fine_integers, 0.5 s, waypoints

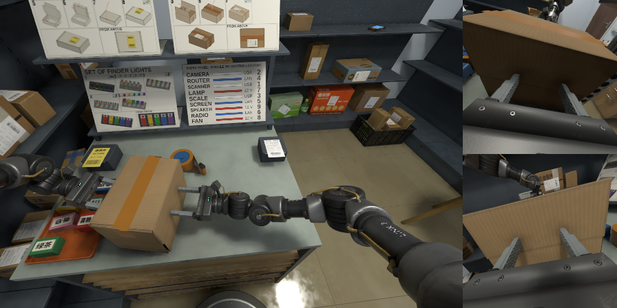R 445 182 121, 8 100 0, 100 -8 0, 79. L 461 408 123, -7 -94 -34, -100 8 1, 80. Base. Head 0 47. Camera 129 1 695, 68 0 -73, 0 -100 0
44459,18200,12092,-12672,-11704,-12660,7872,46120,40790,12341,13955,-15008,9708,8049,0,0,0,-16,8192

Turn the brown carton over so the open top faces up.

44698,19426,12183,-12690,-11692,-12672,7872,46245,39535,12447,13946,-15013,9713,8049,-7,0,-1,-18,8191
